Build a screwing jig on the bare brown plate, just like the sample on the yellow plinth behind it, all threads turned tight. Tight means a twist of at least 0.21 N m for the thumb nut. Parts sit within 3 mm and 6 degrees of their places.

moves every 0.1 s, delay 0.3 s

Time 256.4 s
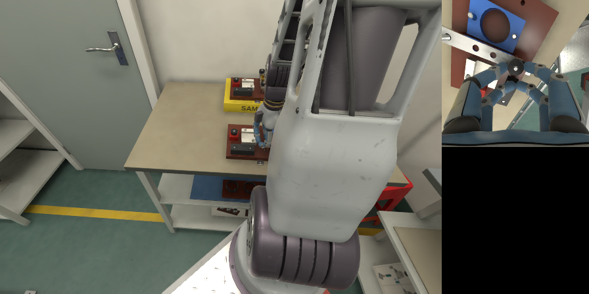C547 R535618362501600500554500416026t519480647i518522647m482509643r482492643e528474312

R510500497500436499500t500501500i500498500m500509503r500491503
R510500499500436499500m500509503r500491503
R510500502500436499500r500494502
R510500505500436499500i500499500m500503501
R509500507499436499500
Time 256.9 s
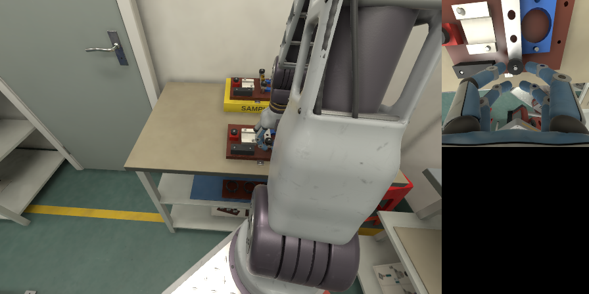C547 R539618359500600500600500510030t519478646i518524646m482518645r482483645e530474311

R506500508499436499500r500499500
R504500509500436500500m500501500
R503500509500436500500r500499500
R501500510500436499500
R498500510500436499500
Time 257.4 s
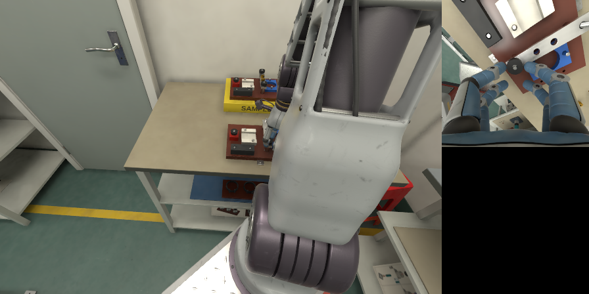C547 R543618362501600500536500593029t519478647i518523647m482522646r482478647e531475313

R496500510500436499500
R494500509500436500500
R492500506500436500500
R491500504500436499500
R490500503500436499500
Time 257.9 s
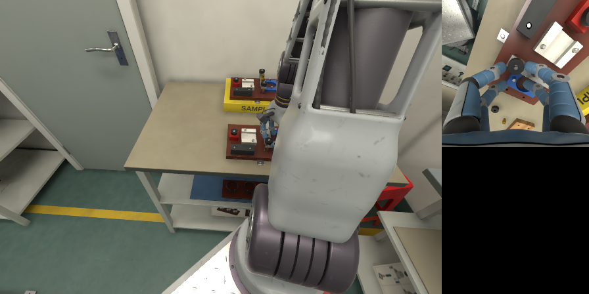C547 R542618367500600500433500574029t519478647i518523647m482522646r482478647e531476316

R490500501500436499500
R490500498500436500500
R491500496500436500500
R491500494500436499500
R493500493500440499500
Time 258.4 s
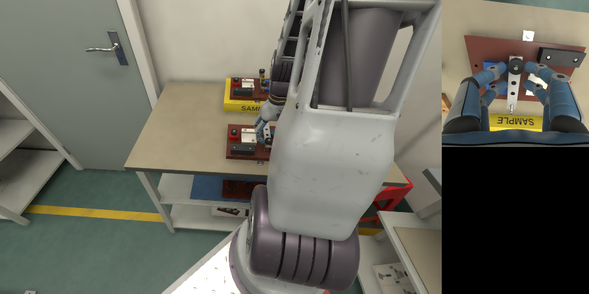C547 R538618368500600500404500474029t519478647i518523647m482522646r482478647e529476317

R496500495500461500500
R499500499500484500500
R500500500500497500500
hold
hold
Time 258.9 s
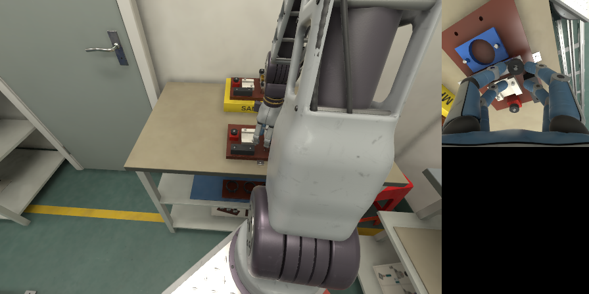C547 R534618366500600500460500408029t519478647i518523647m482522646r482478647e528475315

R500500500500501500500t500504500i500496500m500497500r500503500
R500500500500502500500t500505500i500495500m500496500r500505500
R500500500500504500500t500505500i500495500m500496500
R501500501500509500500t500501500i500500499m500496500r500505500
R503500504500526500500t500502499i500497499m500499500r500501500
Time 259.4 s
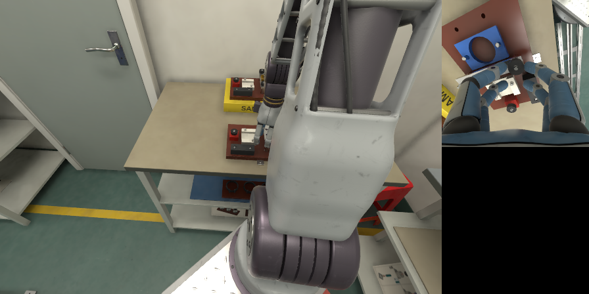C547 R534618366500600500460500408025t519481647i518522647m482520646r482480647e528475315

R505500506500545500500t500510496i500486495m500489496r500511496
R507500506500558501500t500517493i500475490m500479491r500521490
R509500505500562501500t500521491i500469486m500474487r500526487
R510500503500564501500m500483491r500517491
R510500501500564500500m500486493r500514493
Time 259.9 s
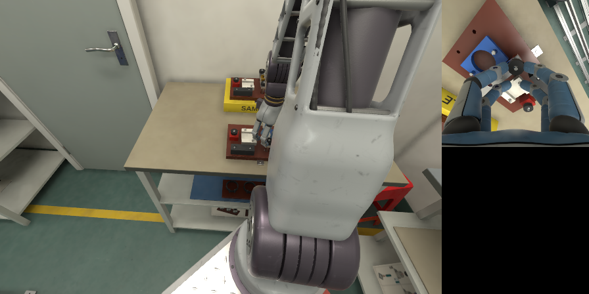C547 R536618368500600500418500442021t519483646i518520646m482509643r482492643e529476316

R510500499500564500500t500518492i500472488m500488494r500512494
R510500496500564500500t500517493i500473489m500489495r500511495
R509500494500564501500i500474489m500490495r500510495
R507500493500564501500t499516494i500475490m500490496r500510496
R505500492500564500500t499515494m500491496r500509496
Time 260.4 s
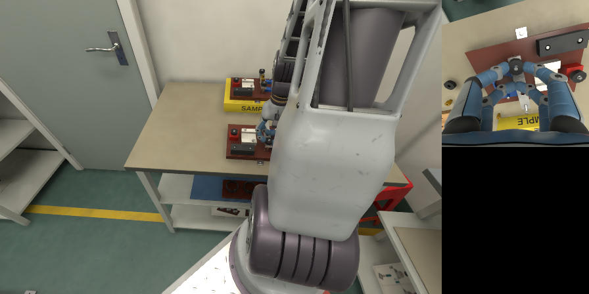C547 R541618368500600500412500547020t519484646i518520646m482506642r482495642e531476317

R503500491500564500500i500476490m500492496r500508496
R502500490500564500500t500514495i500478492m500493497r500507497
R500500490500564501500i500479492m500494497r500506497
R497500491500564500500t500513495i500480493m500494498r500505498
R495500491500565500500i500481493m500495498
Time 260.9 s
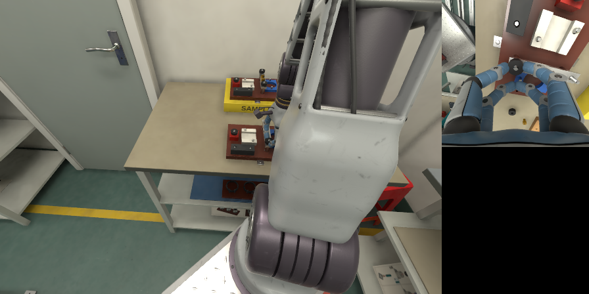C547 R543618363500600500502500600020t518483647i518519647m482506642r482495642e532475314

R493500493500565500500t500512495i500482493m500496498r500504498
R492500494501564501500i500483494m500497499r500503499
R491500496500564501500t500512496i500484495
R490500498500564501500
R490500501500565500500i499484494
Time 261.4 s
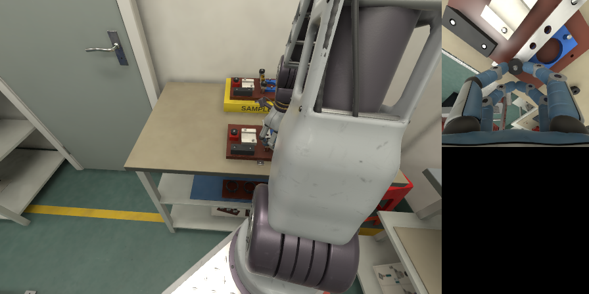C547 R540618360500600500590500543020t518482647i518519647m482507643r482494642e530474312

R490500503500565500500m500497499r500503499
R491500505500565501500t501511496i499486495m500498499r500502499
R503500499500480500500i499485495m500499499r500501499
Ri499485495
Ri498484494
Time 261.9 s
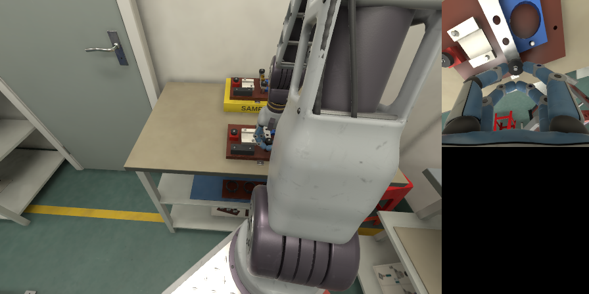C547 R536618360500600500579500439022t517482647i518520647m482507643r482494643e528474312

R503500500i498485494
Ri498485495
R500500501500503500500t500518493i498476490m500489495r500511495
R499500501500510500500t500527486i498463480m500476486r500523486
R498500502500516500500t500532482i499457474m500471481r500528481
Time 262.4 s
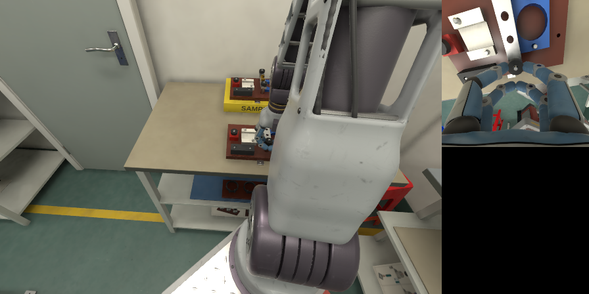C547 R537618360500600500597500474021t519482647i518519647m482507643r482494643e529474312

R498500502500519500500t500533481i499456472m500471480r500529480
R498499502500520500500i499456473
R498499502500521500500t501532482i498456473m500472481
R498500502500518500500i498456473r500528481
Ri498456473
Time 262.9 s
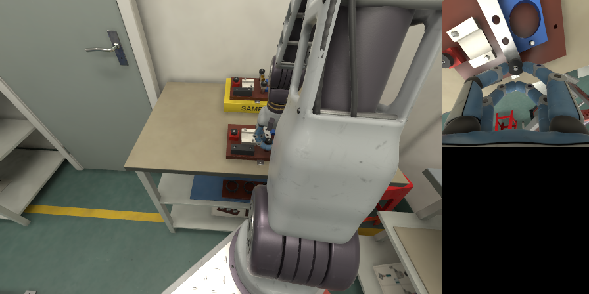C547 R536618360500600500587500451019t517483647i518519647m482505642r482496642e528474312

R500500500501504500500i498456473
Ri498455473
R500499500i498456473
Rt502527486i498463480m500476485r500523485
Rt501511496i499484495m500490496r500510496
